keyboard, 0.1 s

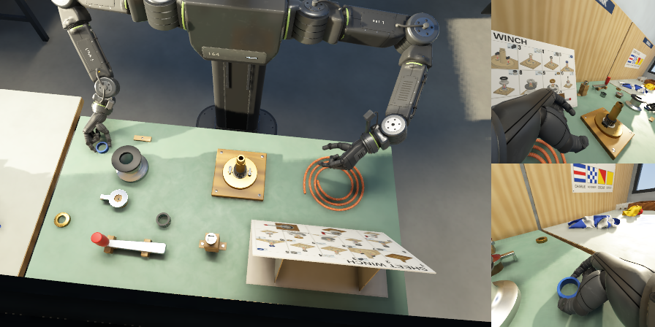R -449 1027 517, 30 71 -64, -91 0 -42, 22, tips 13 15 105, 13 62 106, 5 37 57, -8 34 51, -18 34 46. L 265 869 422, -77 57 28, 34 1 94, 25, tips 13 -13 105, 13 -65 106, 6 -37 62, -8 -34 55, -18 -33 50. Camera 1819, 4 91 41, 100 -4 0

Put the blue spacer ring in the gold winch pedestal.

R> r6 x15
